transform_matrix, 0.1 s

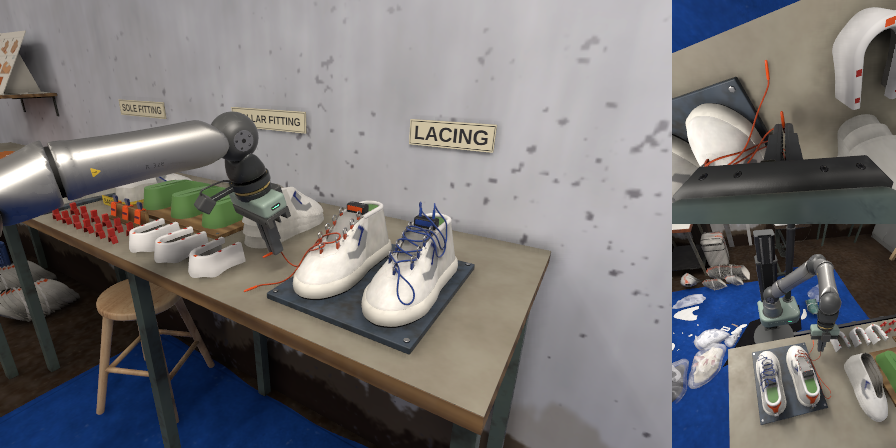R 582 137 61, 30 -5 -95, 21 98 2, 3. Base. Camera 69 -349 374, 77 52 -36, 56 -83 0
matrix: -0.931 0.214 0.296 0.582 0.210 0.977 -0.045 0.137 -0.299 0.020 -0.954 0.061; gripper: 0.003
base: 0.000 0.000 0.000

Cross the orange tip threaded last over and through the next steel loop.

matrix: -0.856 0.193 0.480 0.608 0.197 0.979 -0.043 0.114 -0.478 0.058 -0.876 0.093; gripper: 0.000
